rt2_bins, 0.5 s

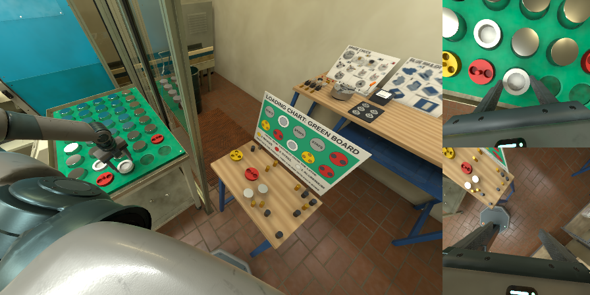R 333 -358 484, 0 0 -100, 0 -100 0, 128. L 321 707 70, 2 14 -99, 99 -11 0, 76. Base. Head 25 50. Camera 124 34 764, 58 27 -77, 42 -91 0

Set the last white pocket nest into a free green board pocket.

0 128 128 128 128 128 128 0 129 127 128 128 128 128 123 128 128 128 128 128
